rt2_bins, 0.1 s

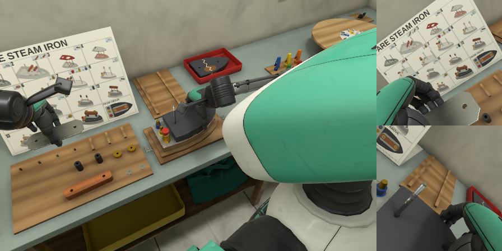R 502 -130 66, 5 -6 -100, 97 -23 6, 79, tips 15 0 125, 24 97 125, 6 92 125, -10 43 56, -22 42 51. L 580 250 199, -2 -9 -100, -98 20 0, 47, tips 14 -16 124, 21 -78 125, 4 -78 125, -13 -79 122, -28 -75 109. Base. Camera 73 240 655, 53 -41 -75, -63 -78 -2

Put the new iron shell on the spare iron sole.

0 128 128 127 128 128 128 84 127 111 133 129 136 129 128 137 130 128 128 128 128 128 128 128 128 128 128 128 128 169 128 128 128 128 128 128 128 128 128 128 128 128 128 128 128 128 128 128
